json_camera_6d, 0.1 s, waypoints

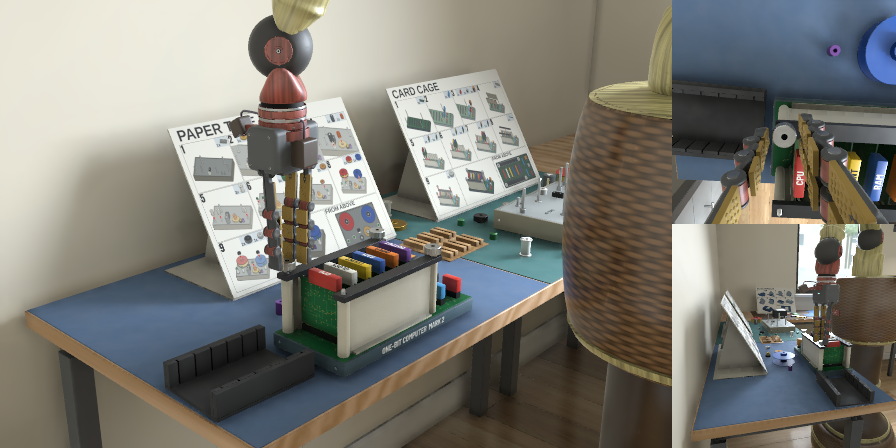R -69 38 1113, 1 95 32, 61 -26 75, 30. Base. Camera 538, -1 -95 -32
{"arm": {"position": [-0.069, 0.038, 1.113], "rotation": [-0.790, -0.193, 0.582, 0.613, -0.257, 0.747], "gripper": 0.030}, "base": [0.000, 0.000, 0.000]}

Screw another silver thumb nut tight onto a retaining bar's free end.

{"arm": {"position": [-0.069, 0.038, 1.113], "rotation": [-0.969, -0.082, 0.234, 0.248, -0.310, 0.918], "gripper": 0.020}, "base": [0.000, 0.000, 0.000]}
